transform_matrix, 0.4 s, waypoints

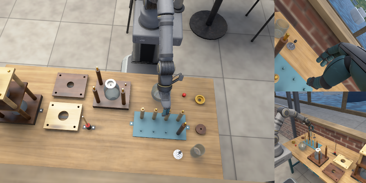R 613 85 246, 1 0 -100, 100 8 1, 39, tips 12 14 105, 17 65 106, 3 65 106. Base. Camera 1012 -47 1206, -45 0 -90, -6 100 3
matrix: -0.078 0.997 0.006 0.613 0.997 0.078 -0.001 0.085 -0.002 0.006 -1.000 0.246; gripper: 0.039; thumb: 0.012 0.014 0.105; index: 0.017 0.065 0.106; middle: 0.003 0.065 0.106
base: 0.000 0.000 0.000

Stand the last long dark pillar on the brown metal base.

matrix: -0.327 0.945 0.008 0.659 0.945 0.327 0.000 0.191 -0.002 0.007 -1.000 0.218; thumb: 0.012 0.013 0.105
